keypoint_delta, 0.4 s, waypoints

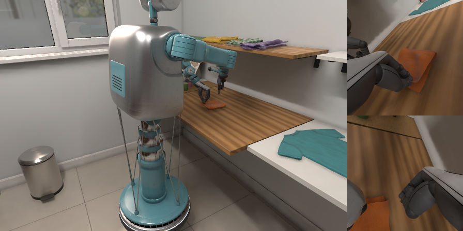R 306 482 1440, -14 96 -24, 34 27 90, 0, tips 21 44 81, 17 48 124, 6 44 74. L 194 524 1381, -1 97 -23, -98 3 18, 0, tips 14 -43 123, 22 -49 125, 5 -43 122. Base. Camera 1328, -1 41 91, 100 2 0

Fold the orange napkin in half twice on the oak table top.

R500500500t500500500i500500501m500500500 L500500500495501501504500500t507465480i495526485m500508496 B500500500
